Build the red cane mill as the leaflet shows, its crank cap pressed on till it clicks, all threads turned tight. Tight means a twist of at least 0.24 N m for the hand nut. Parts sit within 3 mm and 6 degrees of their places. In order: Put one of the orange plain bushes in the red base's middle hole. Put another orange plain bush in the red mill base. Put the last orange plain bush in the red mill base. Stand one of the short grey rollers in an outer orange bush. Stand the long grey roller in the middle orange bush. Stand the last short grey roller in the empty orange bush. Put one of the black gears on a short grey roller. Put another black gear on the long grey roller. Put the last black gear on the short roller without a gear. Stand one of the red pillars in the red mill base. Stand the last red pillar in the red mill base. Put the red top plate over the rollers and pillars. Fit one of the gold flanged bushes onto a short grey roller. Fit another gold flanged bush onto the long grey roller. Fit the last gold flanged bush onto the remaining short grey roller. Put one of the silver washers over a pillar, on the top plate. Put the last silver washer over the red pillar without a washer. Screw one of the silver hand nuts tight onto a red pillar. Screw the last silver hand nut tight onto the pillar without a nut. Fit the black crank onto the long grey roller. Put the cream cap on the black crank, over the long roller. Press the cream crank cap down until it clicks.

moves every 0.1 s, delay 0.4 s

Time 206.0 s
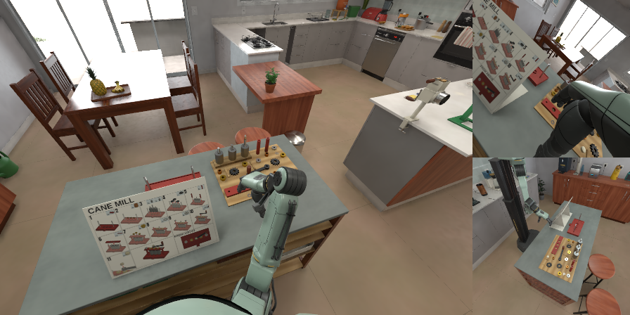C544 R516655355500600500443500582115t519487648i527625649m505626650r484626645e513658277 E466544

hold
R500498500
R500491500e500492500
R500483500e500483499
R500477500e500478500
R500474499e501477503
R500475500e501478502
R500479500e500479500
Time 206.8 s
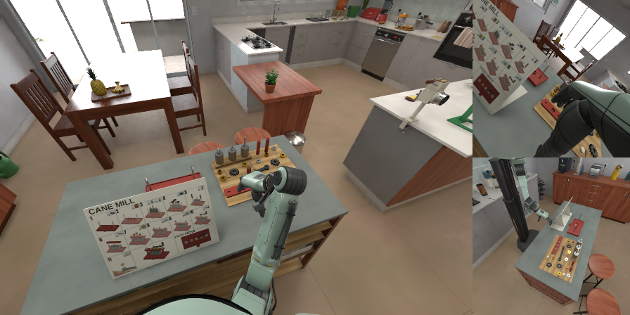C544 R516655355500600500443500582115t519487648i527625649m505626650r484626645e513659277 E466544

R500481500e500480499
R500481500e500480499
R500481500e500480499
R500485500e498481497
